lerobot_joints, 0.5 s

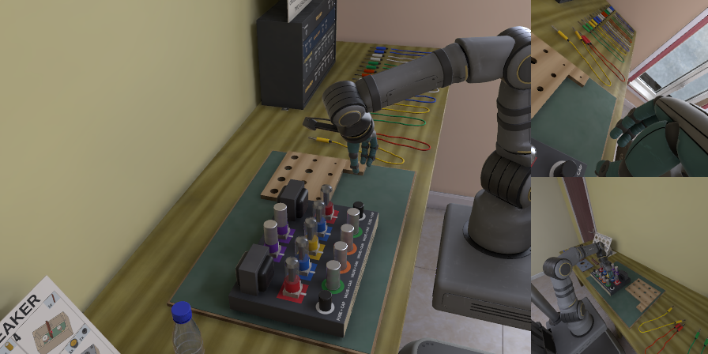R joints -56 5 -29 102 -24 100 134, 359 68 188, 0 0 -100, -27 -96 0, 28, tips 13 19 104, 18 59 105, 4 59 106. Torso joints 460. Base. Camera 194 988 781, 32 -77 -55, -94 -35 -5
{"j1.pos": -56.1, "j2.pos": 4.6, "j3.pos": -28.8, "j4.pos": 102.3, "j5.pos": -24.4, "j6.pos": 99.7, "j7.pos": 134.0, "grip.pos": 34, "thumb_x.pos": 12.8, "thumb_y.pos": 19.3, "thumb_z.pos": 104.2, "index_x.pos": 17.5, "index_y.pos": 59.4, "index_z.pos": 105.5, "middle_x.pos": 3.9, "middle_y.pos": 59.4, "middle_z.pos": 105.5, "t1.pos": 460.4, "forward.pos": 0.0, "left.pos": 0.0, "turn_left.pos": 0.0}

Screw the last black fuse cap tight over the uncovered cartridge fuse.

{"done": true}
